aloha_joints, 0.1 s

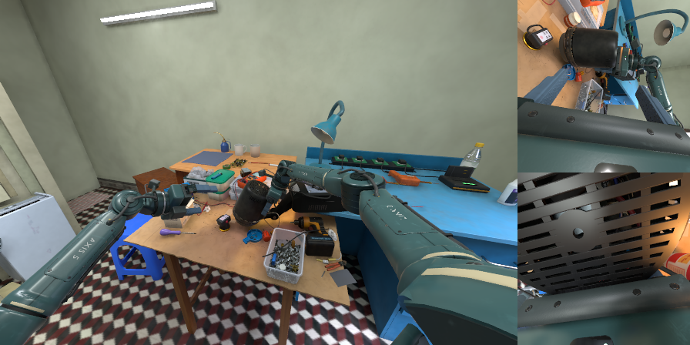R joints 85 42 -99 43 -66 64 -53, 642 -379 125, 27 28 -92, 74 -67 2, 75. L joints 63 6 -49 63 -90 50 15, 609 -121 260, 24 -90 -36, -42 -44 80, 110. Torso joints 437. Camera 106 -44 579, 80 -44 -42, -49 -87 0
[1.097, 0.101, -0.859, 1.105, -1.578, 0.881, 0.264, 1.00, 1.487, 0.727, -1.728, 0.742, -1.144, 1.116, -0.926, 0.68, 0.437]

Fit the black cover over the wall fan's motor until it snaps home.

[1.103, 0.089, -0.855, 1.073, -1.568, 0.886, 0.244, 1.00, 1.455, 0.668, -1.739, 0.668, -1.151, 1.103, -0.932, 0.59, 0.436]
